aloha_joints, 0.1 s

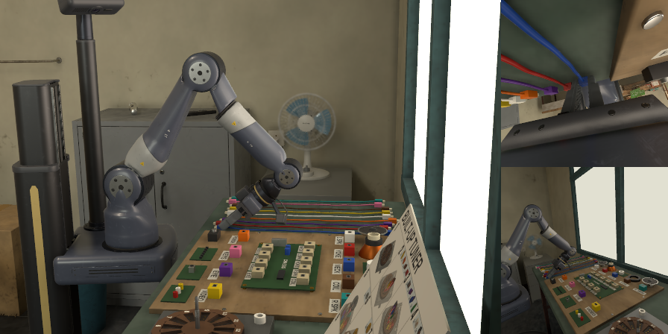R joints 11 41 94 2 94 1, 317 -43 795, -75 18 -64, -23 -97 0, 15. Torso joints 353. Base. Camera 334 -1702 1317, 3 98 -22, 100 -4 -2
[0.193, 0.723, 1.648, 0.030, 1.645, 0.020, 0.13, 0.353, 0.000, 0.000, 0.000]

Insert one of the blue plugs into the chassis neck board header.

[0.192, 0.713, 1.650, 0.032, 1.652, 0.022, 0.00, 0.353, 0.000, 0.000, 0.000]
